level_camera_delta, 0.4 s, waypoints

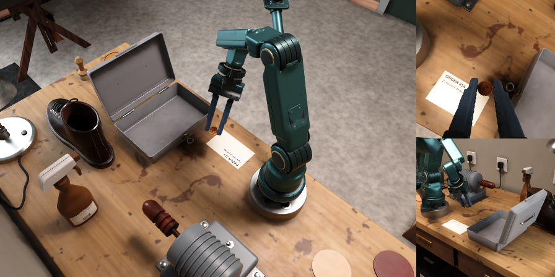R 21 704 558, -25 87 -42, -94 -12 32, 23. Camera 815, 1 80 60, 100 -1 0

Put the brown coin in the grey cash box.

R425504548493561512496
